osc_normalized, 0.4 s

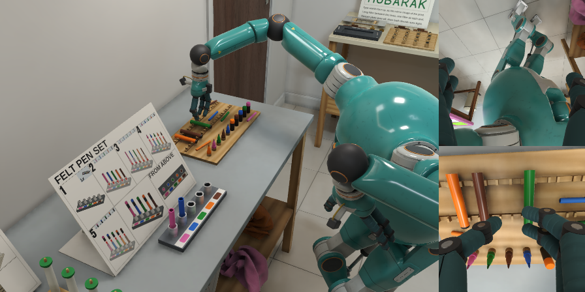R 546 -418 88, 4 -1 -100, -54 -84 -1, 23, tips 0 -21 146, 12 20 147, -12 20 147. L 248 320 210, -34 -24 -91, 60 -80 -1, 126, tips 0 75 145, 12 -74 147, -12 -74 147. Base. Camera 628 976 888, -9 -82 -56, -99 11 0

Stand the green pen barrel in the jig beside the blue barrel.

[-0.016, -0.133, -0.081, 0.022, 0.050, 0.006, 0.63, 0.000, 0.000, 0.000, 0.000, 0.000, 0.000, 0.000, 0.000, 0.000, 0.000, 0.000, 0.000, 0.000, 0.000, 0.000, -1.00, 0.000, 0.000, 0.000, 0.000, 0.000, 0.000, 0.000, 0.000, 0.000, 0.000, 0.000, 0.000]
